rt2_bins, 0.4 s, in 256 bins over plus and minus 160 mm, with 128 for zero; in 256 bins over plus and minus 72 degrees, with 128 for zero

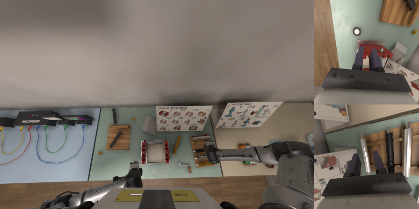R 223 -409 1010, 37 -38 -85, -93 -11 -36, 35. L 80 153 1084, 19 22 -96, 98 -1 19, 18. Base. Head 0 69. Camera 216 0 1876, 36 0 -93, 0 -100 0

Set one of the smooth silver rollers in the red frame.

0 128 128 128 128 128 128 160 126 208 141 127 119 125 205 128 128 128 128 128
